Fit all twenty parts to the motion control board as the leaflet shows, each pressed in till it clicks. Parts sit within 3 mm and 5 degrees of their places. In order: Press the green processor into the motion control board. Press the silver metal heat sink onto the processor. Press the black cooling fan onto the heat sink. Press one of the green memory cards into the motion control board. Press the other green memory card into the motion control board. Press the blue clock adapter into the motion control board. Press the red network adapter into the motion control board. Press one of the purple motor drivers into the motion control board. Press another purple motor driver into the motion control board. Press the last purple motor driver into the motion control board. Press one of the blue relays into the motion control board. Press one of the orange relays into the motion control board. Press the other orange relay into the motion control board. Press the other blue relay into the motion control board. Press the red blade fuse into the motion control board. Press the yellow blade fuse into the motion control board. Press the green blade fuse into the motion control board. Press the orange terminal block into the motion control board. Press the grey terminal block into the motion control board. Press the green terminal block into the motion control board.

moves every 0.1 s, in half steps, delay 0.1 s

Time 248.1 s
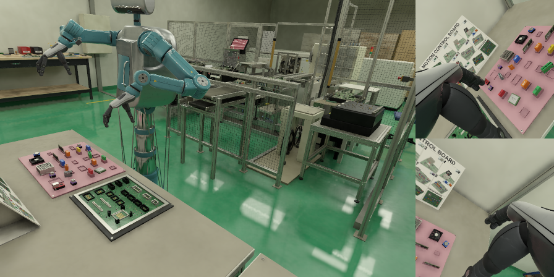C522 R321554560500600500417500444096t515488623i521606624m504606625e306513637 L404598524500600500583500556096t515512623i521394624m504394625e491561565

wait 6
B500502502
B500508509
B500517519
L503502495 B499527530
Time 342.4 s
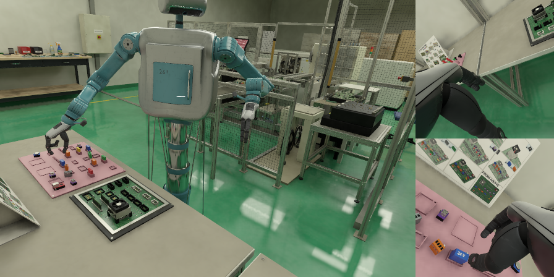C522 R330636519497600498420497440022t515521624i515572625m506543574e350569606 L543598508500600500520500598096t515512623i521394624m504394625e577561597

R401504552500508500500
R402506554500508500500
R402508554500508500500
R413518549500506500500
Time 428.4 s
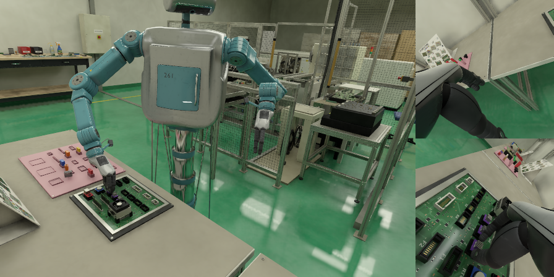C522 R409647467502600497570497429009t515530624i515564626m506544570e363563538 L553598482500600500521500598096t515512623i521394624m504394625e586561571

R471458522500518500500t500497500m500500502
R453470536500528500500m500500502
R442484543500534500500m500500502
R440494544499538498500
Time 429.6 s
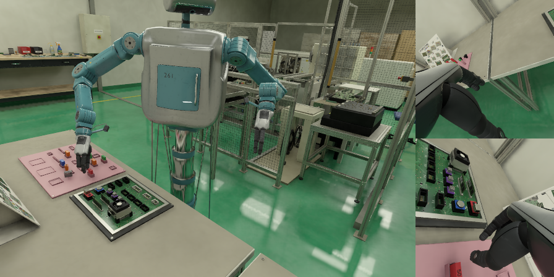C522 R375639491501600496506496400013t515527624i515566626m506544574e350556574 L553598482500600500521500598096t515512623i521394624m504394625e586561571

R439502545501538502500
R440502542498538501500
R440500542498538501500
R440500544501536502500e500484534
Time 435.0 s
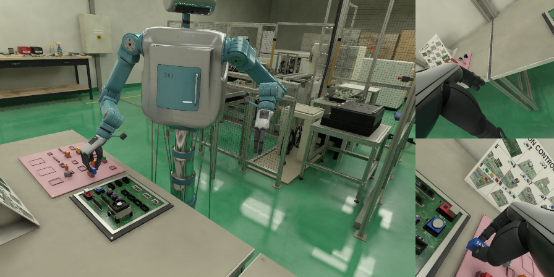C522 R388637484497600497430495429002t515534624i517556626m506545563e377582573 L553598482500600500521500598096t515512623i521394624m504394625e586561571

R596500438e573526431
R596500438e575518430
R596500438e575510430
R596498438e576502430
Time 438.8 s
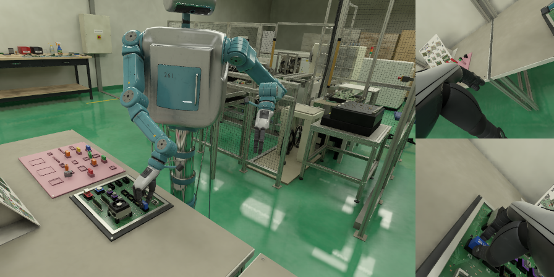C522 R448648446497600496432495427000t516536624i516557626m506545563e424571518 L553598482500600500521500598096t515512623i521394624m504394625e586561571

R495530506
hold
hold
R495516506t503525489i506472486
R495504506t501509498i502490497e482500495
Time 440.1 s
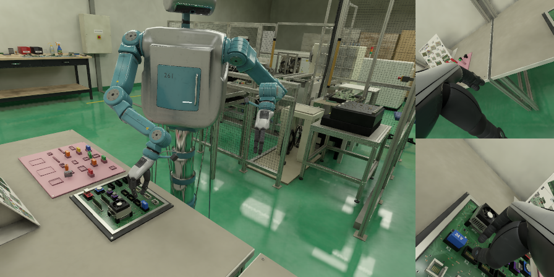C522 R440641454497600497432496427007t515531624i516562626m506545563e404571518 L553598481500600500521500598096t515512623i521394624m504394625e587561571

R421500582t500499500m500499507e403504552
R421500582500502500500m500501504e408496554
R418500580i500499499e414492559
R418502580m500500502e419488561
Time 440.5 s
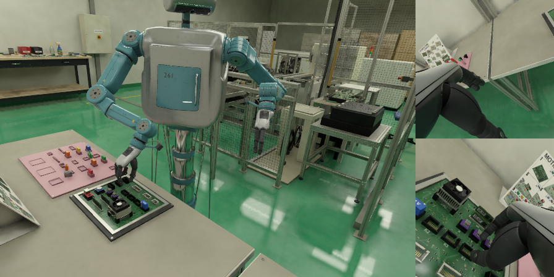C522 R423639471497600496431495427013t515528624i515567626m507544571e382572529 L553598481500600500521500598096t515512623i521394624m504394625e586561571

R420502580m500500502e424480564
R420502580e428474565
R420500580503502501500m500500502e431468568
R420500580e438462568
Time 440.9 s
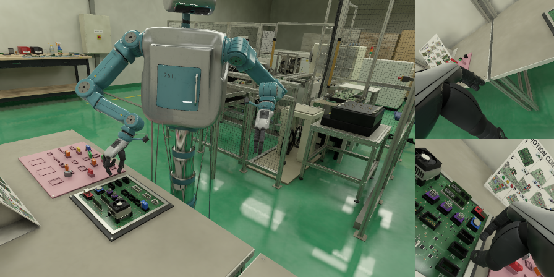C522 R406639489497600496431495428013t515528624i515566625m507544573e365568544 L553598482500600500521500598096t515512623i521394624m504394625e586561571

R423500581m500499501e441454567
R421502582e446450567
R420502580e451446566
R422502577e459442561
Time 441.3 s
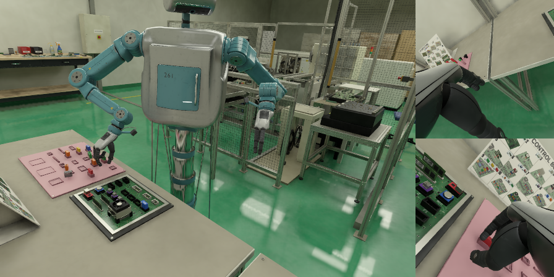C522 R389639506497600497431496428013t515528624i515566625m507544574e352559558 L553598482500600500521500598096t515512623i521394624m504394625e586561571

R430504570500502500500
R440508561
R456514545
R471516528
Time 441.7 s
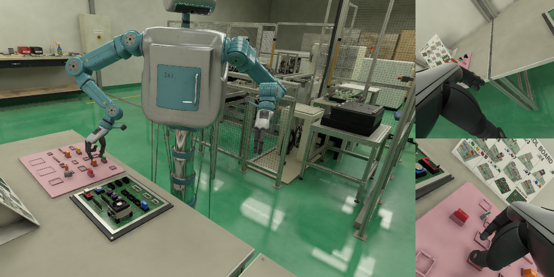C522 R374640521497600497430496429012t515528624i515566625m507543574e345548570 L553598482500600500521500598096t515512623i521394624m504394625e586561571

R485510513
R495504504
hold
hold
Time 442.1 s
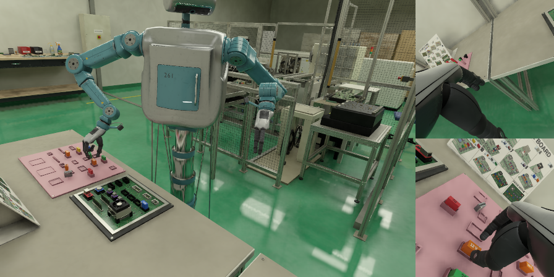C522 R370642525497600497430496429012t515528624i515566625m507543574e344546572 L553598482500600500521500598096t515512623i521394624m504394625e586561571

R499512498498502501500
R499526498
R500526500
R500518500
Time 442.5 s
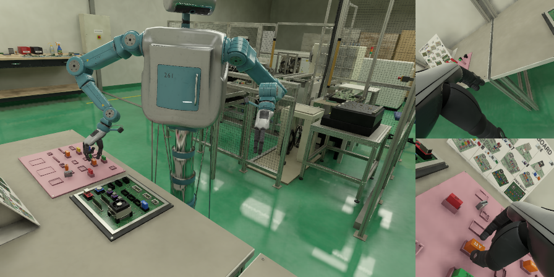C522 R370646525496600496429495429012t515528624i515566625m507543574e345548572 L553598482500600500521500598096t515512623i521394624m504394625e586561571

R500510500
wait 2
Rt500502500i500499500
Rt500504500i500496500
hold
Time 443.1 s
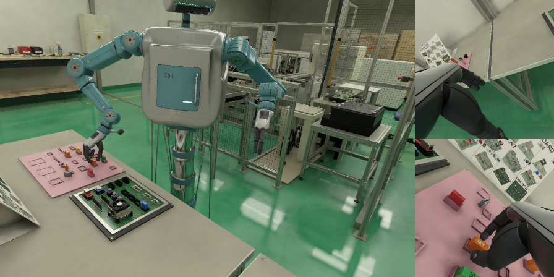C522 R370648525496600496429495429012t515528624i515566625m507543574e346550571 L553598482500600500521500598096t515512623i521394624m504394625e586561571

Rt499503500i500496500
Rt500503500i501496500
Rt500503500i501496500
Rt500503500i500496500
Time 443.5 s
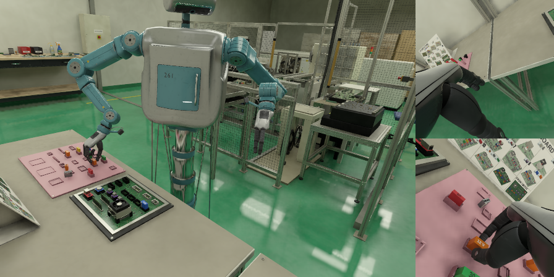C522 R370648525496600496429495429005t515532624i515562625m507543574e346550571 L553598482500600500521500598096t515512623i521394624m504394625e586561571

Rt500503500i500496500
Rt500501499i500498499
Rt501506498i501494498m500500498
Rt501511496i502490496m500500497
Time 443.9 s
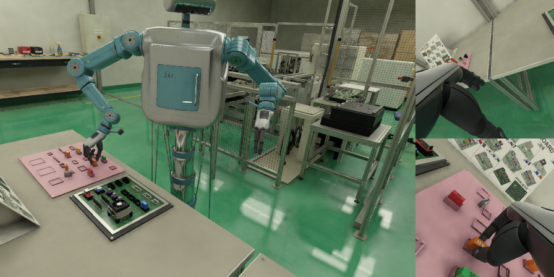C522 R370648525496600496429495429003t515534624i516559626m507543574e346549571 L553598482500600500521500598096t515512623i521394624m504394625e586561571

Rt501512496i502489496m500500497
Rm500500497
Rm500500497
Rm500500497
Rm500500497
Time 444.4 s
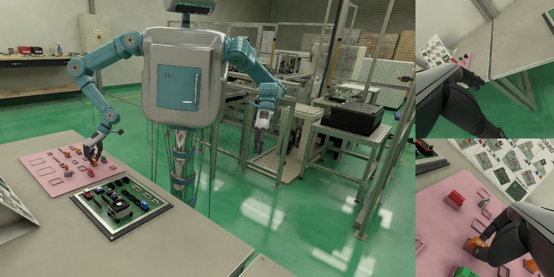C522 R370648525496600496429495429001t515535623i516558625m507544569e346550571 L553598482500600500521500598096t515512623i521394624m504394625e586561571

hold
R500498500m500500497
R500492500
R501486497t501511497m500500497
R509474489
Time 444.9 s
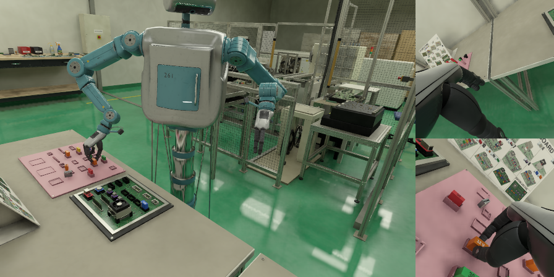C522 R370647525496600496429495429001t515535623i516558625m507544566e346549572 L553598482500600500521500598096t515512623i521394624m504394625e586561571

R522466476
R544470455m500501499
R566478435e520538452
R577488423e533552437
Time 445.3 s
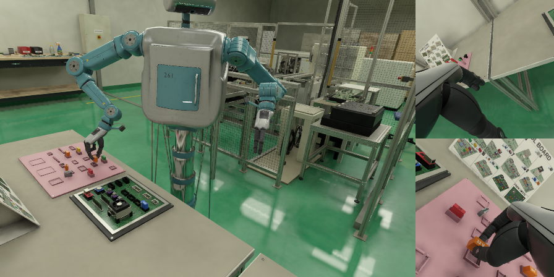C522 R375641520496600496429495429001t515535624i516558625m507544564e346549570 L553598482500600500521500598096t515512623i521394624m504394625e586561571

R580496420e542558434
R580500420e550558434
R580500420e556552430
R579498418e562546430
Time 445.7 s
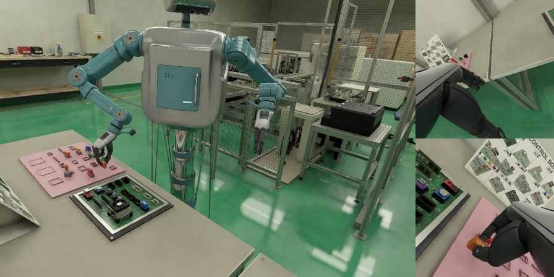C522 R391640503496600496429495429002t515535624i516558625m507545563e354561556 L553598482500600500521500598096t515512623i521394624m504394625e586561571

R579498418e566540431
R580500420e571532432
R580500420e575526432
R580500420e580520435
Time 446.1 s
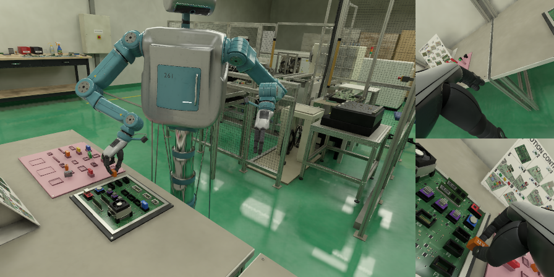C522 R408640486496600497429495429002t515535624i516558625m507545563e368570541 L553598482500600500521500598096t515512623i521394624m504394625e587561571

R580500420e583514438
R580498420e588508441
R578500421e590502446
R570506430e588496453
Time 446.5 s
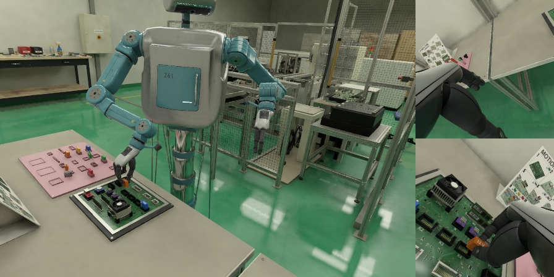C522 R423640470496600497429495429002t515535624i516558625m507545563e387573527 L553598482500600500521500598096t515512623i521394624m504394625e587561571

R559510440
R541516458498498501500
R525520473
R511514488
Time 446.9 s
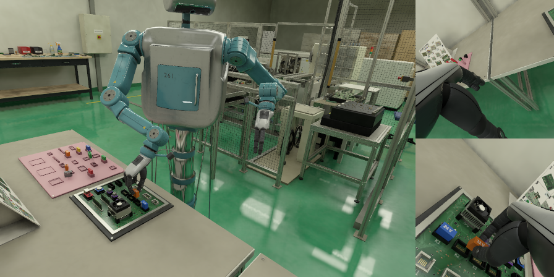C522 R438642455496600497430495429002t515535624i516558625m507545563e404572519 L553598481500600500521500598096t515512623i521394624m504394625e587561571

hold
hold
R499504503499502498500
R499506503
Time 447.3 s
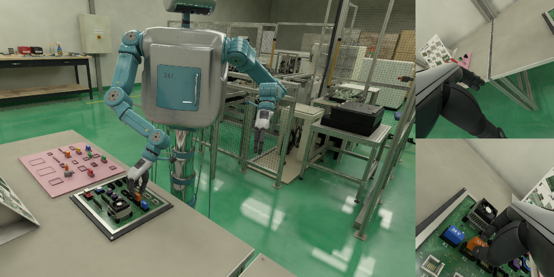C522 R440644454496600496430494429002t515535624i516558625m507545563e407572518 L553598482500600500521500598096t515512623i521394624m504394625e586561571

R498506501
R498508501
R500510500
R500510500
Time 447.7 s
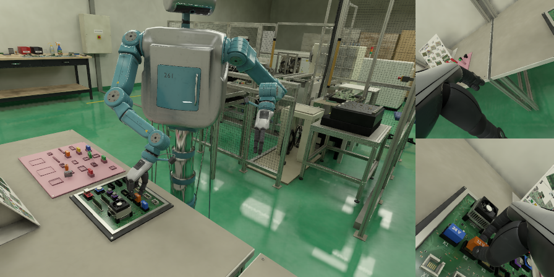C522 R439645454497600496429495430002t515535624i516558625m507545563e407572519 L553598482500600500521500598096t515512623i521394624m504394625e586561571

R500510500
R500512500
hold
hold
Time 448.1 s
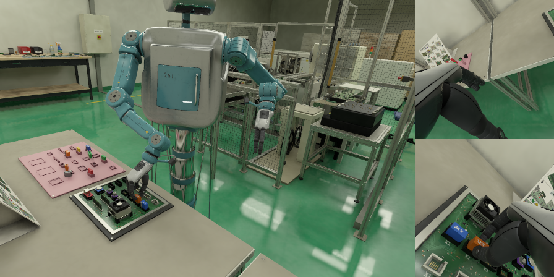C522 R440646454497600496429495430001t515535624i516558625m507545563e408573519 L553598482500600500521500598096t515512623i521394624m504394625e586561571

hold
R497512503t502520492i503482492
R497514503t504531485i506471485
R497520505t504532484i506470484
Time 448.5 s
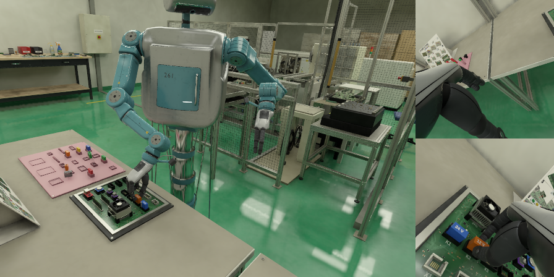C522 R440647454497600496429495430001t515535624i516557624m507545563e408573519 L553598482500600500521500598096t515512623i521394624m504394625e586561571

R497528505
R495532506
R497530505
R497532505
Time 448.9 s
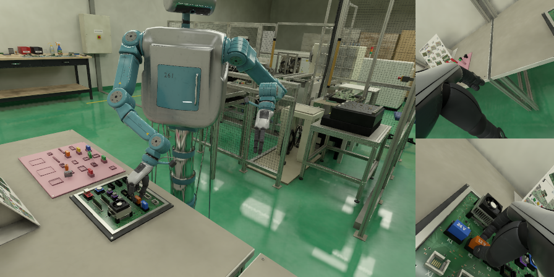C522 R440648454496600495429494430000t515537623i516558624m507545563e409573520 L553598482500600500521500598096t515512623i521394624m504394625e586561571

hold
hold
R495516506t504523490i505476489
R495506506t501508497i501491497
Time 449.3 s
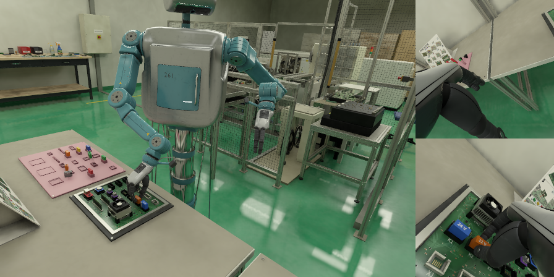C522 R440648454496600495429494430000t514537623i516558624m507545563e410573520 L553598482500600500521500598096t515512623i521394624m504394625e586561571

R497504503t499500500i500501500
R497502505t500499500
R497486505t500499500i500502500
R499464503t500499500e481490491
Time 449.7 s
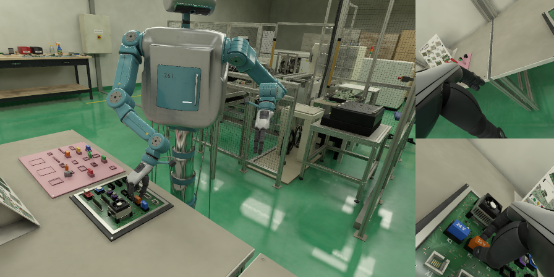C522 R440648454497600496429495430003t515535623i516560625m507545563e409574520 L553598482500600500521500598096t515512623i521394624m504394625e587561571

R499442498e472484486
R500436500t500498500m500500502e473484488
R500446500t500497500i499502500m500499505
R500462500t500497501m500499504
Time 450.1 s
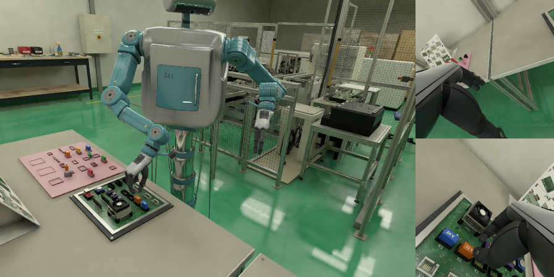C522 R439638455497600496429495430004t515534623i516561625m507545564e403571518 L553598482500600500521500598096t515512623i521394624m504394625e586561571

R500480500t501497501m499499507
Ri500501500
Rm499500505
Rm500500502
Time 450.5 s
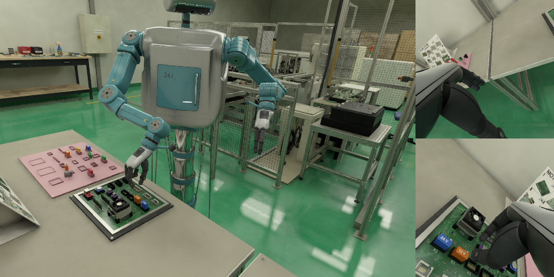C522 R439632455497600496429495430008t515530624i515563625m506543571e401570517 L553598482500600500521500598096t515512623i521394624m504394625e586561571

Rm500500502 B500500499
B500500491
B500500475
Rm500501501 B500500459
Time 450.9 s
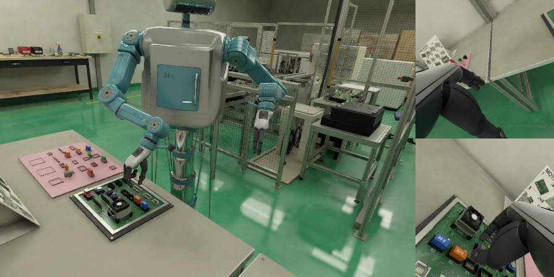C522 R437632456496600496428495431008t515530624i515564625m506543574e401570518 L551598480500600500523500597096t515512623i521394624m504394625e587561570

B500500446
B500500439
B500500436
B500500439
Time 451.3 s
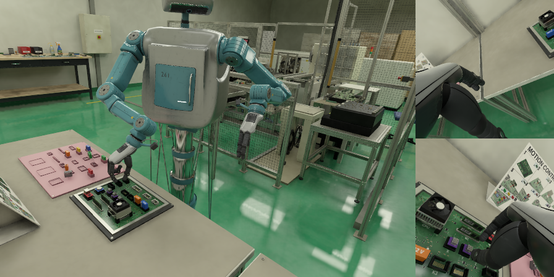C522 R419632463496600497417495444009t515530624i515564625m506544574e395570530 L536598468500600500539500592096t515512623i521394624m504394625e586561552

B500500447
B500500460
B500500476
hold
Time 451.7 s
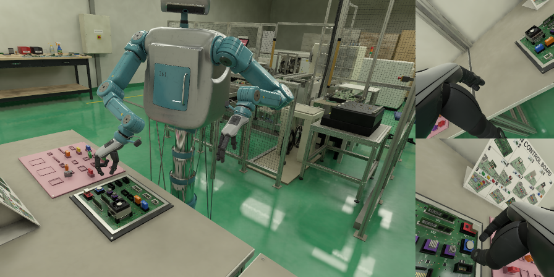C522 R405632473496600497410495457009t515530624i515564625m506544574e390570544 L521598460500600500552500585096t515512623i521394624m504394625e583561534

hold
R484500516500498500500t500497500i500503500 B500500500
R463502535500494500500
R440504555500492500500
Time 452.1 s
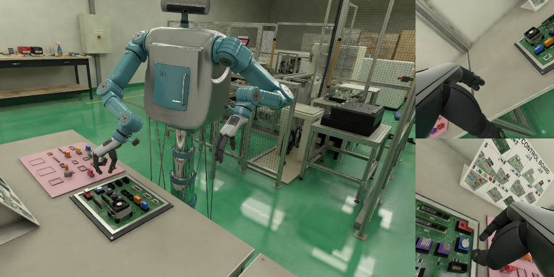C522 R403632474495600497410495457010t515529624i515564625m506544574e388570546 L520598459500600500553500585096t515512623i521394624m504394625e582561532

R427506567500490500500e424492570
R421506575500490500500e420484580
R420506578500490500500e425478587
R418508578502488499500e431474589
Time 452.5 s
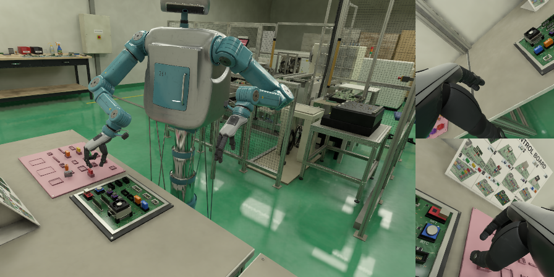C522 R389633488495600497413494451013t515527624i516566625m506544575e373569561 L520598460500600500553500585096t515512623i521394624m504394625e582560532

R415506577502488499500e438466589
R415506577500490500500e446460588
R417506576500490500500e452456588
R418506578500488500500e459452584
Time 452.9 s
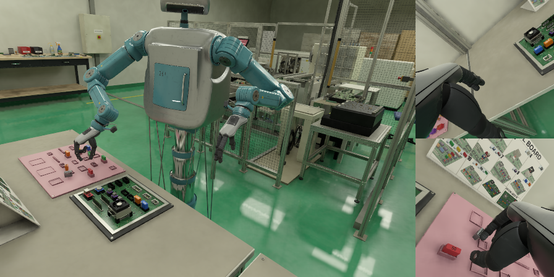C522 R369635506496600497418495443013t515527624i516566625m506544575e360562580 L520598460500600500553500585096t515512623i521394624m504394625e582560532

R418506578500488500500
R415506577500490500500
R417506576502490499500
R417506576502488499500
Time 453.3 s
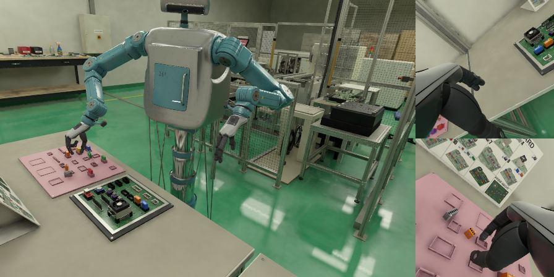C522 R351636523496600497423495437013t515527624i516566625m506544575e353551598 L520598460500600500553500585096t515512623i521394624m504394625e582561532

R419506576500488500500
R425512570500490500500
R437518560500492500500
R456524539
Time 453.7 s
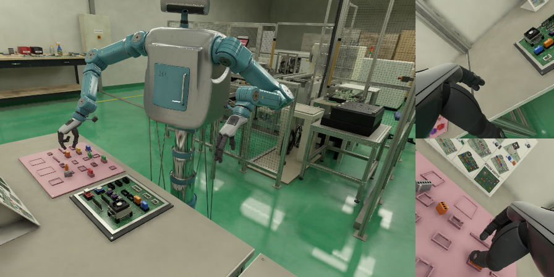C522 R334638539496600497428495430013t515527624i516566625m506544575e351542610 L520598460500600500553500585096t515512623i521394624m504394625e582561532

R476526522500498500500
R490518509
hold
hold
